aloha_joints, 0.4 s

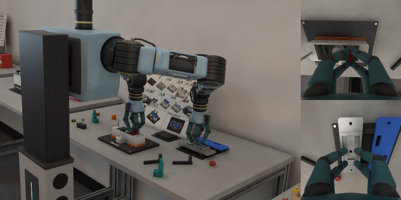R joints 82 37 -109 86 -95 66 -129, 499 -180 874, 0 0 -100, 100 1 0, 14, tips 19 -15 131, 19 15 131, -19 15 131, -19 -15 131. L joints 82 25 -109 116 -107 75 5, 332 43 899, 0 3 -100, 1 -100 -3, 0, tips 18 5 130, 19 -6 131, -19 -7 130, -19 5 130. Torso joints 771. Base. Camera -663 -1141 1422, 66 71 -25, 74 -67 4
[1.432, 0.430, -1.909, 2.018, -1.865, 1.309, 0.096, 0.00, 0.018, 0.005, 0.130, 0.019, -0.006, 0.131, -0.019, -0.007, 0.130, -0.019, 0.005, 0.130, 1.431, 0.646, -1.896, 1.505, -1.664, 1.154, -2.249, 0.13, 0.019, -0.015, 0.131, 0.019, 0.015, 0.131, -0.019, 0.015, 0.131, -0.019, -0.015, 0.131, 0.771, 0.000, 0.000, 0.000]

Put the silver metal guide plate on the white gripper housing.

[1.419, 0.426, -1.919, 2.005, -1.880, 1.299, 0.094, 0.00, 0.018, -0.013, 0.120, 0.019, 0.023, 0.111, -0.019, 0.021, 0.111, -0.019, -0.022, 0.112, 1.431, 0.645, -1.896, 1.505, -1.664, 1.154, -2.249, 0.13, 0.019, -0.015, 0.131, 0.019, 0.016, 0.131, -0.019, 0.016, 0.131, -0.019, -0.016, 0.131, 0.771, 0.000, 0.000, 0.000]
